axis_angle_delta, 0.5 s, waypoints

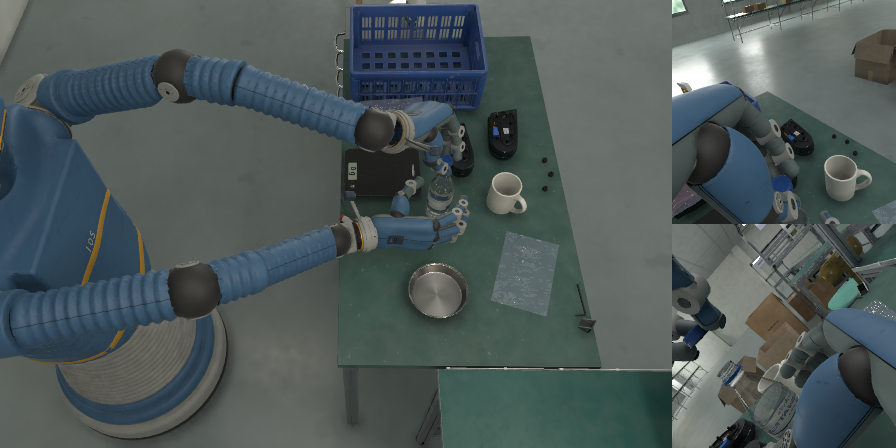R 1002 178 857, 53 82 -20, 84 -54 1, 100, tips 26 12 198, 37 138 200, 7 138 199, -22 138 194. L 1005 175 1014, 38 -6 -92, -38 -92 -10, 21, tips 25 -49 197, 41 -93 199, 11 -99 200, -19 -69 90. Camera 797 -664 2124, -4 51 -86, 100 2 -4

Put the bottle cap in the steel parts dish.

right position: -6.3 -10.0 1.5; rotation: -0.73 0.56 -0.39 5.1; gripper: 10.1; thumb: 0.0 0.0 0.0; index: 0.0 -0.1 0.0; middle: 0.0 0.0 0.0; ring: 0.0 0.0 0.0
left position: -1.0 -7.9 0.9; rotation: 0.12 0.18 -0.98 11.6; gripper: 0.6; thumb: 0.0 -1.1 -0.2; index: 0.0 0.3 -0.1; middle: 0.0 0.9 -0.3; ring: 0.0 0.0 0.0
